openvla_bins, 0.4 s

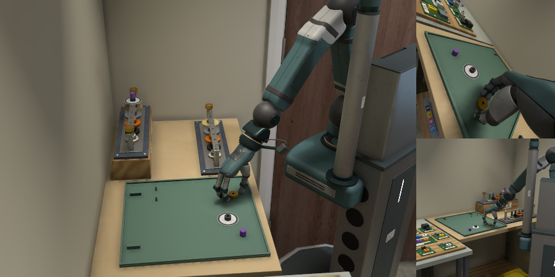R 71 152 1388, 0 87 49, -85 26 -46, 36, tips 15 21 124, 24 72 125, 6 72 125. Base. Camera 1641, 0 -87 -49

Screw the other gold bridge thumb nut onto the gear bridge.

128 128 128 128 128 128 56 128 132 128 128 124 128 128 123 128 128 128 128
